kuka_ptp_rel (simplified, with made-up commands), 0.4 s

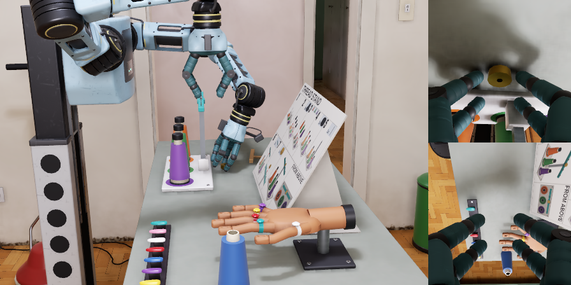R joints 29 114 -14 116 117 -96 20, 338 -419 309, 0 0 -100, 100 -2 0, 32, tips 18 -24 131, 19 24 131, -19 24 131, -19 -24 131. L joints 90 -1 -122 71 -52 70 -28, 376 -41 23, -42 -3 -91, 8 -100 0, 36, tips 19 26 131, 19 -26 131, -19 -26 131, -19 26 131. Torso joints 675. Base. Camera 307 -1563 510, 3 96 -27, 100 -4 -3

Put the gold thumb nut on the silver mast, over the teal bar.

R: PTP_REL {A1 -0.05, A2 -0.03, A3 0.03, A4 -0.05, A5 -0.02, A6 -0.01, A7 -0.02}
R: GRIP(31.8)
L: PTP_REL {A1 -0.02, A2 -0.04, A3 0.02, A4 -0.15, A5 0.02, A6 0.09, A7 -0.07}
L: GRIP(7.3)
L: SET_thumb({thumb_x 0.0, thumb_y -4.5, thumb_z -2.2})
L: SET_index({index_x 0.0, index_y 10.6, index_z -5.4})
L: SET_middle({middle_x 0.0, middle_y 10.4, middle_z -4.9})
L: SET_ring({ring_x 0.0, ring_y -9.5, ring_z -4.9})
